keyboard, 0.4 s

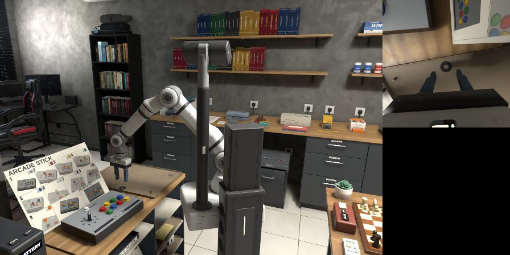R -380 670 1388, 0 100 0, -89 -1 46, 50. Base. Camera 1533, 0 27 96, 100 0 0

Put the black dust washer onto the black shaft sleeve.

> a1 f11
